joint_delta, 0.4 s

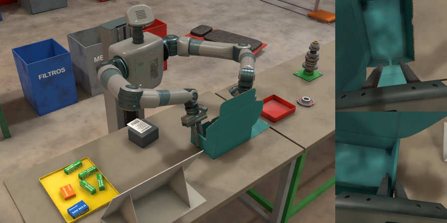R joints 105 26 -112 115 -105 72 -80, 608 -91 31, 34 -2 -94, -13 -99 -2, 18. L joints 93 30 -84 86 93 -98 -40, 666 164 89, -3 1 -100, -99 11 3, 64. Torso joints 573. Base. Camera 1546 -1243 1266, -58 57 -57, 70 71 -1

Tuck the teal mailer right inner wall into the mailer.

R499497496496504505494482 L497500498499500501500501
